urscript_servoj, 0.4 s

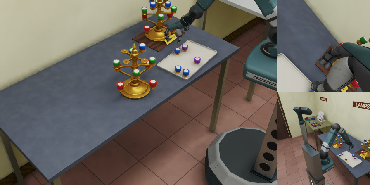R joints -4 33 115 -5 0, 606 51 126, 0 0 -100, 100 6 0, 45, tips 15 17 124, 24 77 125, 7 76 125. Torso joints 630. Base. Camera -246 1562 1240, 44 -61 -66, -81 -59 0
servoj([-0.0652, 0.5807, 2.0101, -0.0944, 0.0065])
rq_move(137)
set_thumb([0.015, 0.017, 0.124])
set_index([0.024, 0.077, 0.125])
set_middle([0.007, 0.076, 0.125])
set_torso([0.630])
set_base([0.000, 0.000, 0.0000])

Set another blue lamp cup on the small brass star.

servoj([0.0376, 0.7121, 2.0117, -0.2276, 0.0023])
set_base([0.000, 0.000, -0.0004])
